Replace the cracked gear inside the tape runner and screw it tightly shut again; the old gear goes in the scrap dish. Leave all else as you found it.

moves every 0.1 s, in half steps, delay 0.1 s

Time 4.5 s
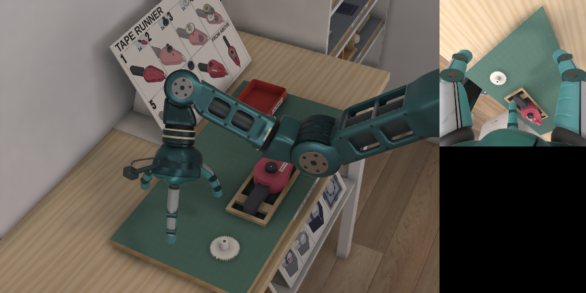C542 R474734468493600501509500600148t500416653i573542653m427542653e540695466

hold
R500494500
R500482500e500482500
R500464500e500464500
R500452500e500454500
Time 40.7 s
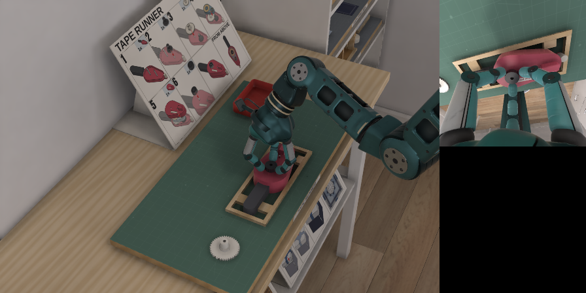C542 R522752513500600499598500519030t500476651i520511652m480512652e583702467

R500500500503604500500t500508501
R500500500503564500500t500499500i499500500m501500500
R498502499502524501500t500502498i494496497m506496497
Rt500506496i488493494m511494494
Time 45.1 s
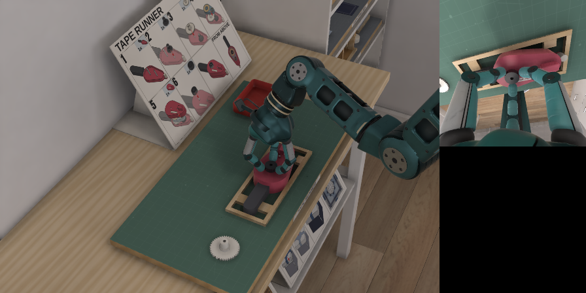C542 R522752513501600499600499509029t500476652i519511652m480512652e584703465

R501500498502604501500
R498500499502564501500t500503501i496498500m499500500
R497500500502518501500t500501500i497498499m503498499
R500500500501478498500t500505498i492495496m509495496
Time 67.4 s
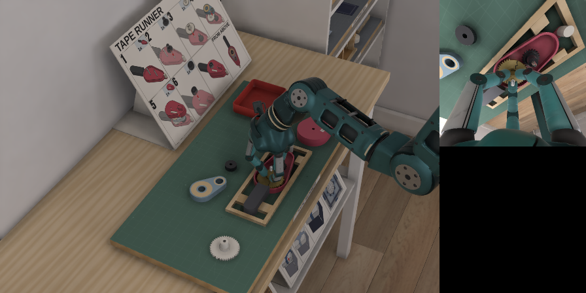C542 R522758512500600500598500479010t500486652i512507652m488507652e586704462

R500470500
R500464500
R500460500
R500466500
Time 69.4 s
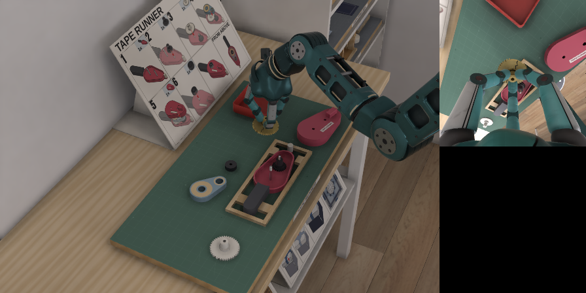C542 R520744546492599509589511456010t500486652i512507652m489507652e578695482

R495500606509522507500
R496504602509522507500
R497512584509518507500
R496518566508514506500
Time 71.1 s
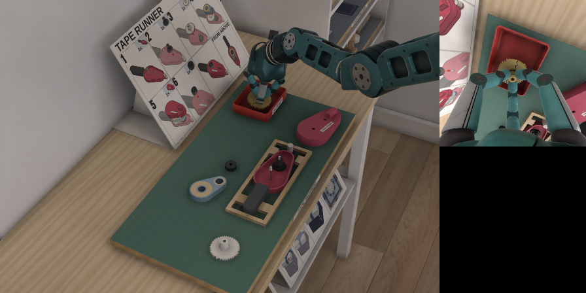C542 R519755576487597520576523439010t500486652i512507652m488507653e570678501

Rt500502499i497498499m503498499
Rt500499500i501500500m499500500
Rt500499500i501501500m499501500
Rt500498500i501501500m498501500
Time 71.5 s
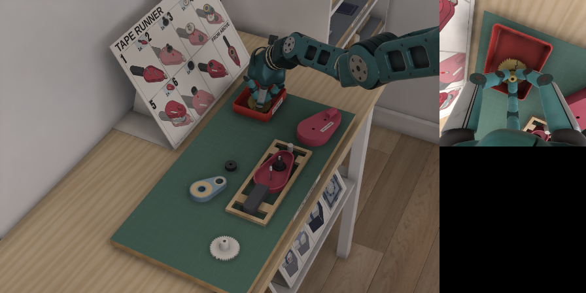C542 R519757576487597520576523439013t500485652i513507653m487507653e570676503

Rt500498500i502501500m498501500
Rt500495500i505503500m495503500
Rt500494500i506504500m494504500
hold
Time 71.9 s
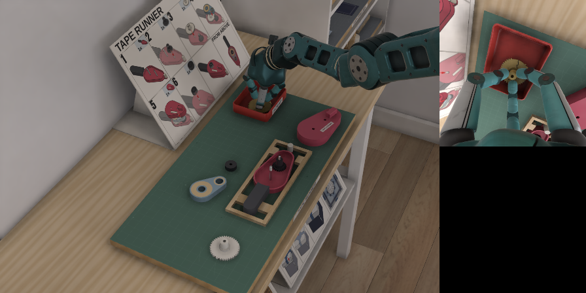C542 R519757576487597520576523439021t500481652i516509653m484509653e570676503

hold
R500488500500498500500t500499500
R500476500t500502500i498499499m502499499
R501466498504498501500t500504499i494497498m506497498
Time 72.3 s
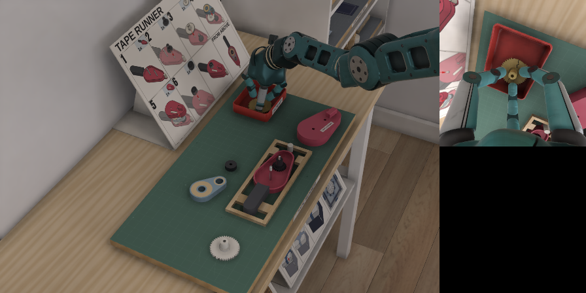C542 R519756576487597520576523440029t500477652i520511653m480511653e570677502

R499456494509494505500t500502500i498499500m502499500
R498448483517490508500t500502499i496498499m503498499
R497444472520488511500t500499501i501501501m499501501
R493452454521486512500i501501500
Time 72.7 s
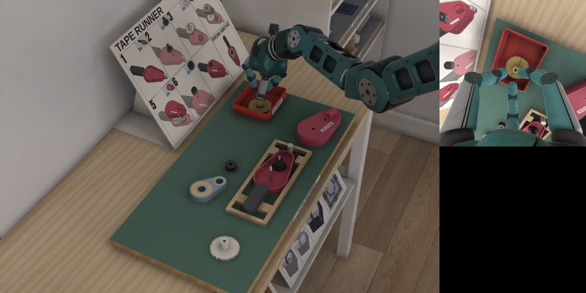C542 R518745574482594528578531446021t500480652i516509652m484509652e576690490

R490462439524484511500
R485478419526482513500
R480490405524478514500
R479498397524478514500
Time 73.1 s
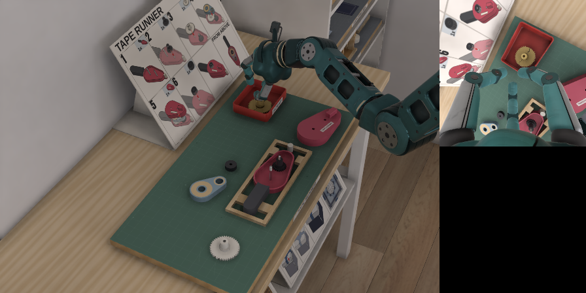C542 R516738560469586541580547463024t500479653i517510652m483510653e585701472

R479500391522478515500
R479502391517478511500
R479504391514478508500
R478504393508476506500
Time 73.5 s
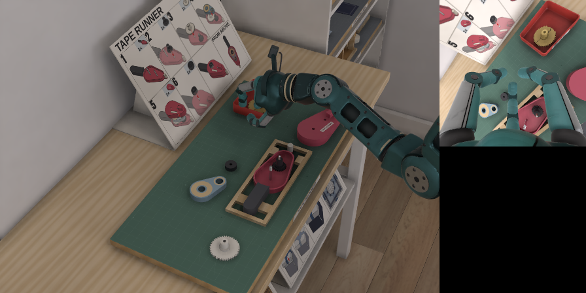C542 R511737540456577547580557482024t500479653i517510652m483510653e592705459

R478502393502476501500
R478500396497476498500
R478500396493476492500
R478500396490476487500
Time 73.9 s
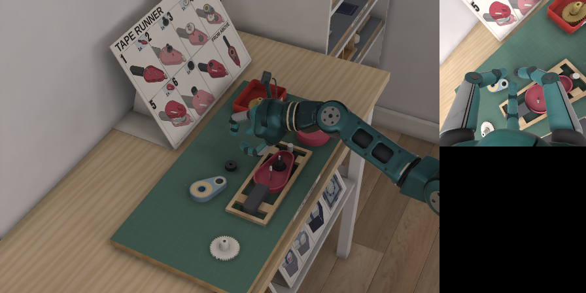C542 R506737514447575539582558499024t500479653i517510652m483510653e601707447

R476500395486476482500
R477498400485478478500
R478498406484478475500
R477498413485480473500
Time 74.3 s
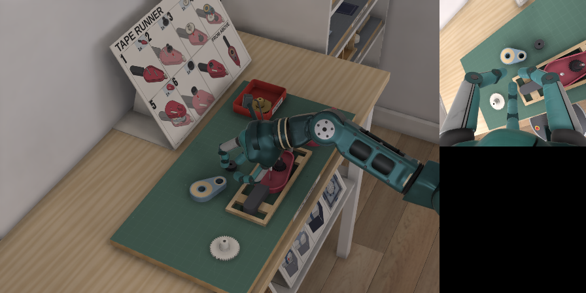C542 R502737494452584526588548507024t500479653i517510652m483510653e601707447

R479500417485480470500
R481508424486482469500
R482520429488482470500
R483534441489484469500
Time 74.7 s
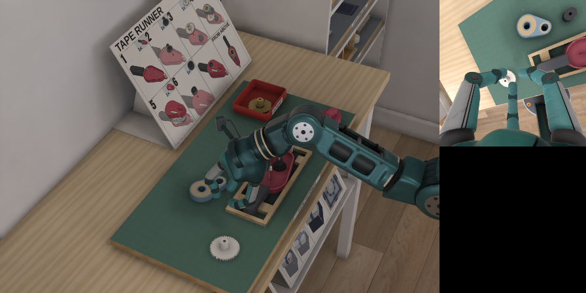C542 R498739473472595510595526518024t500479653i517510652m483510653e589706450

R486546456491484470500
R490552471492486471500
R494552485494488475500
R498538493496490482500
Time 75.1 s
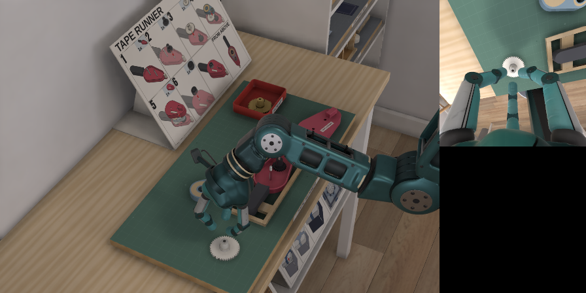C542 R496749464493600502596506527024t500479653i517510652m483510653e578703452

R500522497497494490500
R500510500498498496500
hold
hold
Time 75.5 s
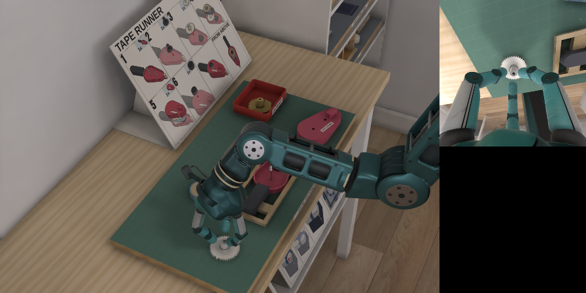C542 R496754464500600500595500531024t500479653i517510652m483510653e576702453

hold
R503510500
R503520500t500504500i498499501m503498500
R503524500t500506500i496498501m505497500
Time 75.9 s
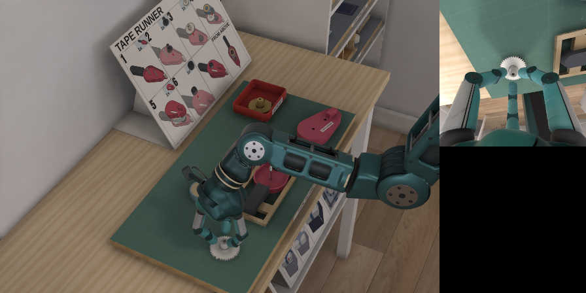C542 R496755464500600500595500531024t500479653i517510652m483510653e576703453

R500524500t500506500i496497500
R500516500t500506499i494497499m505497499
Rt500506499i494497499m505497499
Rt500502499i498499499m502499499
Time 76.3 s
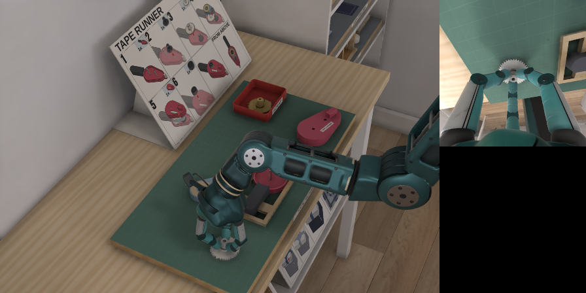C542 R496759464500600500595500531012t500487653i513508653m488507653e576703453

Rt500504497i494496496m506496496
R500500500t500508496i490494494m510494494
R500490500t500509496i488493494m511493494
R500476500
R500458503500502500500i489494494
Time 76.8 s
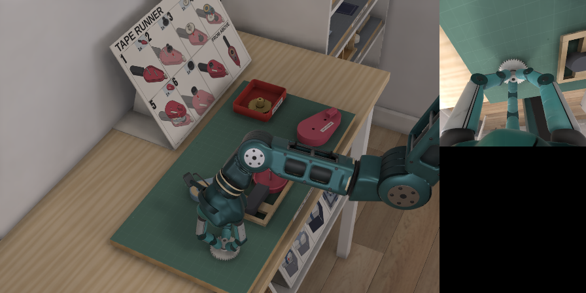C542 R496758464500600500595500531010t500487652i513507652m488507652e577703452

R502446507500504500500
R509446517500504500500
R516454528500506500500
R526464548498508499500
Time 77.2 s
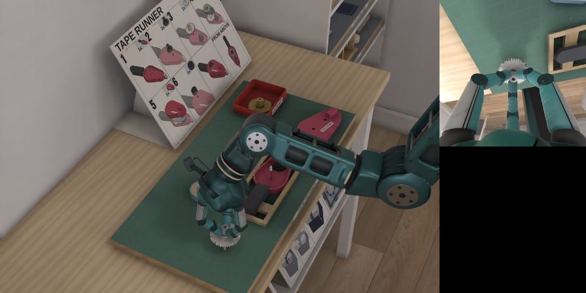C542 R497747466500600500596500528010t500487652i512507653m489507652e577703453

R533474564500508497500
R542484579501508498500
R546494587500510500500
R549500590500510500500
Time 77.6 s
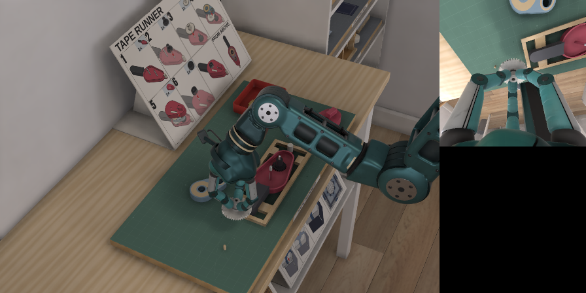C542 R505742481500600500598500522010t500487652i512507653m489507652e580703458

R549500593501510498500
R548502591501512498500
R546504587500512500500
R540508575500508500500
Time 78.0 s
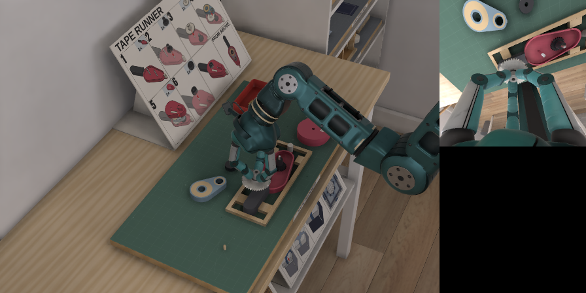C542 R514742498500600500599500515010t500487652i512507652m489507652e582703462

R532512559501506498500
R521516537501506498500
R509516517
R502510507
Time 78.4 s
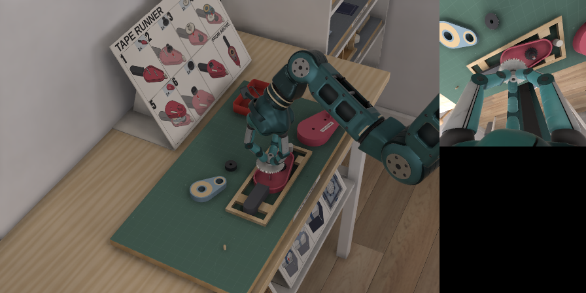C542 R522745511500600499600500509010t500487652i512507652m489507652e583702467

hold
hold
hold
R498500499502498501500
R500502497503494500500
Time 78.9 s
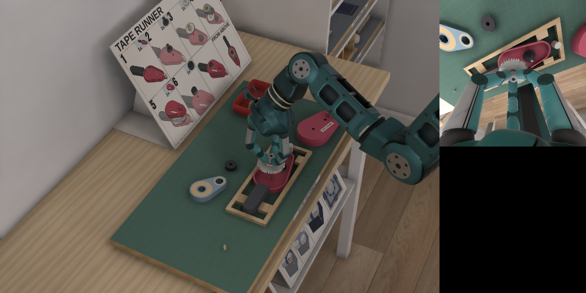C542 R522746512500600500600500509010t500487652i512507652m489507652e583702467

R500504497501492498500
R500506500501492498500
R500508500
R500510500
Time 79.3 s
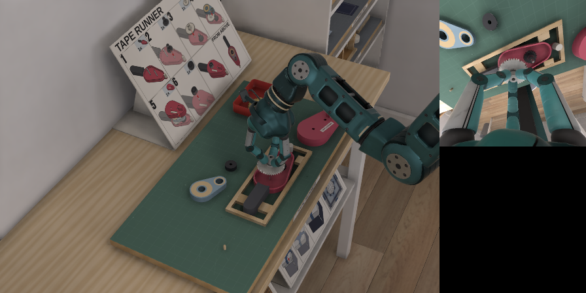C542 R522747512501600501599499514010t500487652i512507652m489507652e583702467

R500508500
hold
Ri488494493m511495494
hold
